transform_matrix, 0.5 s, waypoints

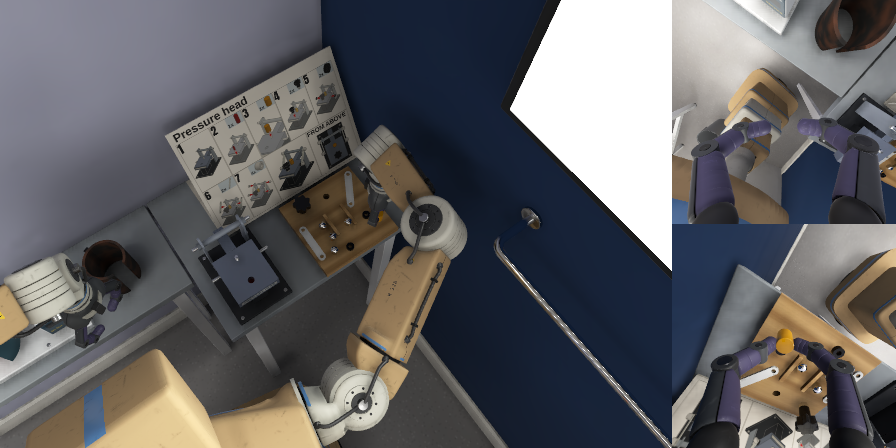R 405 -535 886, 0 0 -100, -65 76 0, 15, tips 0 -15 146, 0 16 146. L 366 75 1025, 0 0 -100, 70 -71 0, 27, tips 0 22 130, 0 -21 131. Base. Camera -68 -207 2080, 37 -17 -91, -42 -91 0
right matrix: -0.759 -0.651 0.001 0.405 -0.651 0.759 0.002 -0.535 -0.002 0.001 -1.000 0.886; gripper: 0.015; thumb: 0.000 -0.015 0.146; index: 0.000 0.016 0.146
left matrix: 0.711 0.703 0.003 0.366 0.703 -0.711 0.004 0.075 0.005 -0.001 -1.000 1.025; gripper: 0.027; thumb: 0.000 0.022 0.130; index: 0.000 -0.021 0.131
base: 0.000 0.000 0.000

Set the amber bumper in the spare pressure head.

right matrix: -0.266 -0.964 0.025 0.440 -0.957 0.267 0.114 -0.436 -0.117 0.007 -0.993 0.922; gripper: 0.000; thumb: 0.000 -0.001 0.140; index: 0.000 -0.003 0.138
left matrix: 0.711 0.703 -0.005 0.367 0.703 -0.711 0.004 0.075 0.000 -0.007 -1.000 1.025
base: 0.001 0.000 0.000
